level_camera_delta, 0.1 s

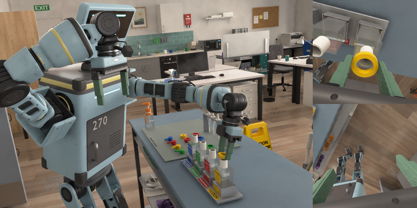R -143 180 826, 0 100 0, -49 0 -87, 110. L 224 488 1012, -22 97 -6, 27 1 -96, 45. Base. Camera 1515, -2 25 97, 100 9 0

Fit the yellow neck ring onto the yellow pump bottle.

R500500500 L500503499500500500490 B500500500
